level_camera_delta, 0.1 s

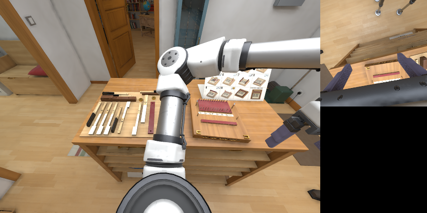R 338 268 136, 0 100 0, -100 0 7, 110. Base. Camera 1459, 0 71 70, 100 0 0

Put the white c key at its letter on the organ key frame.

R500500500500500500500 B550511511
